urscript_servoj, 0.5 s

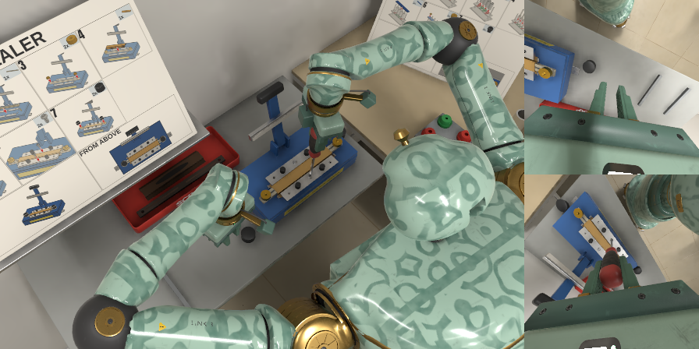R joints 121 17 -84 103 -109 120 154, 410 -24 233, 0 0 -100, -95 30 0, 29. L joints 140 57 -120 136 -101 95 -121, 359 231 142, 0 0 -100, -28 96 0, 19. Torso joints 266. Base. Camera 1 392 1096, 41 -27 -87, -55 -83 1
servoj([2.1135, 0.3044, -1.4638, 1.7962, -1.9038, 2.0946, 2.6947]) # right
rq_move(189) # right
servoj([2.4496, 1.0031, -2.0863, 2.3715, -1.7588, 1.6620, -2.1153]) # left
rq_move(210) # left
set_torso([0.266])
set_base([0.000, 0.000, 0.0000])

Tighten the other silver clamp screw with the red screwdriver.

servoj([2.1416, 0.3029, -1.4868, 1.7890, -1.8685, 2.0717, 2.3805]) # right
rq_move(254) # right
set_base([0.000, 0.000, -0.0002])
